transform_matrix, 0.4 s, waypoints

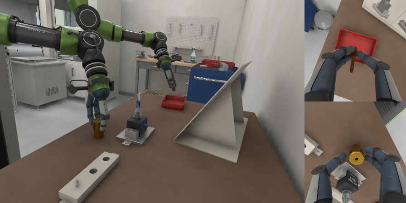R 455 8 49, 0 0 -100, -79 62 0, 43, tips 0 -31 145, 12 30 146, -12 29 146. L 593 461 107, 40 11 -91, 25 -97 0, 6, tips 0 12 145, 12 -11 146, -12 -12 147. Base. Camera 747 -446 296, -26 92 -30, 95 29 8
right matrix: -0.617 -0.787 0.002 0.455 -0.787 0.617 0.003 0.008 -0.003 0.000 -1.000 0.049; gripper: 0.043; thumb: 0.000 -0.031 0.145; index: 0.012 0.030 0.146; middle: -0.012 0.029 0.146
left matrix: 0.878 0.254 0.405 0.593 0.230 -0.967 0.107 0.461 0.419 -0.001 -0.908 0.107; gripper: 0.006; thumb: 0.000 0.012 0.145; index: 0.012 -0.011 0.146; middle: -0.012 -0.012 0.147
base: 0.000 0.000 0.000

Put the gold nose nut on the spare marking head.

right matrix: -0.617 -0.787 0.002 0.455 -0.787 0.617 0.003 0.007 -0.003 0.000 -1.000 0.049; gripper: 0.028; thumb: 0.000 -0.022 0.145; index: 0.012 0.022 0.146; middle: -0.012 0.023 0.146
left gripper: 0.000; thumb: 0.000 0.008 0.144; index: 0.012 -0.006 0.144; middle: -0.012 -0.008 0.146
